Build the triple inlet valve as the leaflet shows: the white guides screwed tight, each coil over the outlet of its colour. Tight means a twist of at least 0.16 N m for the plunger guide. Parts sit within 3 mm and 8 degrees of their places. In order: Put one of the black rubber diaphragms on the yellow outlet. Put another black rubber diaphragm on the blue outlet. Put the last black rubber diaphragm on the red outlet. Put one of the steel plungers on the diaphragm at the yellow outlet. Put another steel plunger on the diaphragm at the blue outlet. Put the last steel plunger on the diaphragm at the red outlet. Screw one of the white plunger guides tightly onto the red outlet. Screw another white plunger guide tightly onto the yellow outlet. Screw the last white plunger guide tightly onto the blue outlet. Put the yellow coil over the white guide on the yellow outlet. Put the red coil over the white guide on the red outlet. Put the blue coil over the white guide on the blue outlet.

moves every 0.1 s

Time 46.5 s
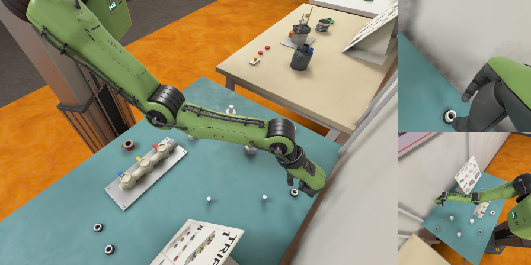C550 R569644314500600501590500457016t515525624i515568625m506543574r490540566e476590343

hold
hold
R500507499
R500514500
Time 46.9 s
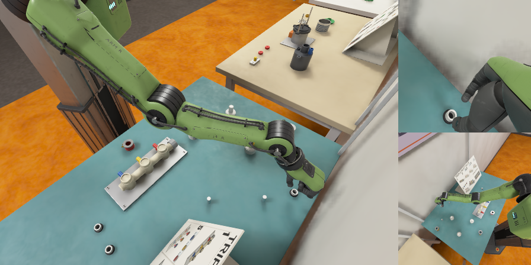C550 R569645314500600500590500457016t515525624i515568625m506543574r490540566e476590343

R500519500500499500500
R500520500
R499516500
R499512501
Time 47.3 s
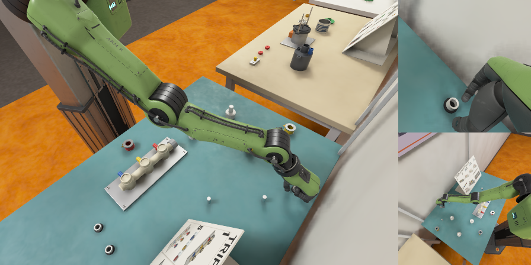C550 R569652314500600500591500458016t515525624i515568625m506543574r490540566e477589343

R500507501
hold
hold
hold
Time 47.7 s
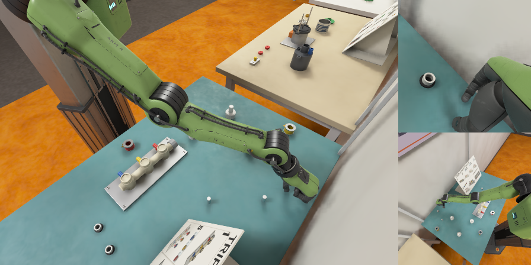C550 R569653314500600500591500458016t515525624i515568625m506543574r490540566e478588343

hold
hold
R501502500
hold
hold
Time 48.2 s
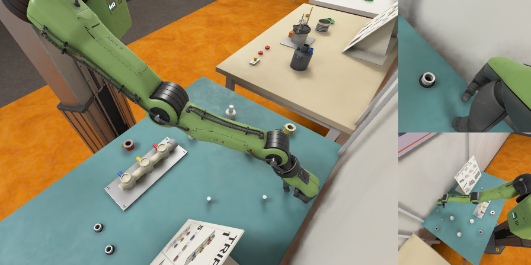C550 R569654314500600500591500458016t515525624i515568625m506543574r490540566e478588343

hold
R500497500
R499492500
R496486496500502500500
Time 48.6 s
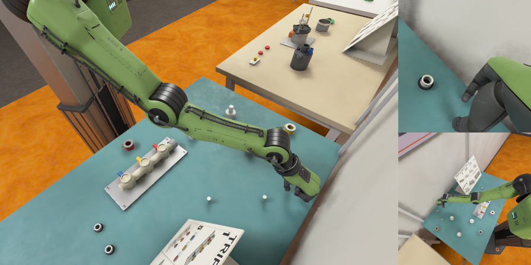C550 R568651314500600500591500458016t515525624i515568625m506543574r490540566e477589343

R492482491500503500500
R489479488500505500500
R488479487500506500500
R491483490500504500500
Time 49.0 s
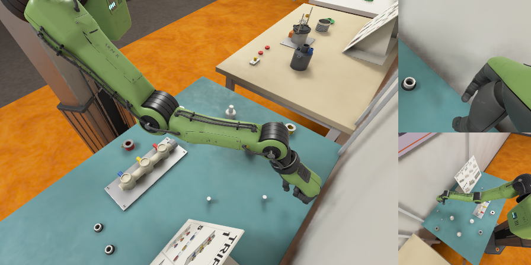C550 R564642309501600500587499451016t515525624i515568625m506543574r490540566e472593341

R494491494500502501500
R497496497
R499500499500501500500
R500501500
